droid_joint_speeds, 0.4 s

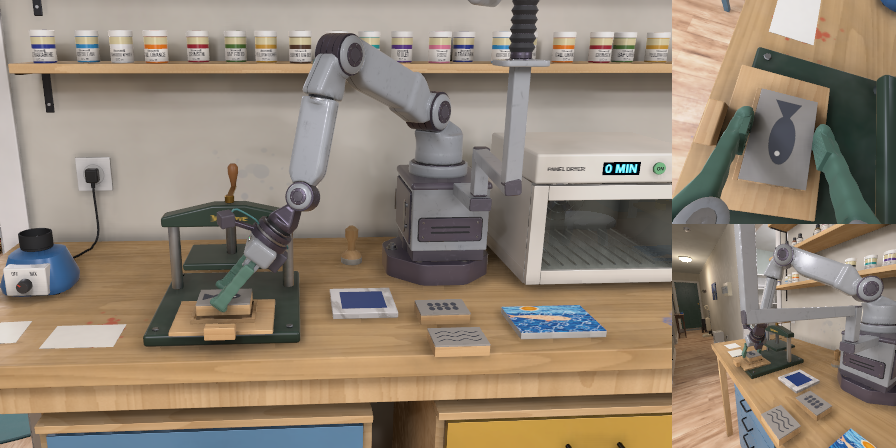R joints -46 62 102 66 -30 -24, 430 296 72, 63 -1 -77, -1 -100 1, 63. Camera 302 1317 491, -6 -96 -28, -100 6 0

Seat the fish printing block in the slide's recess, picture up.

[0.00, 0.07, -0.03, -0.05, -0.01, 0.06, 0.50]
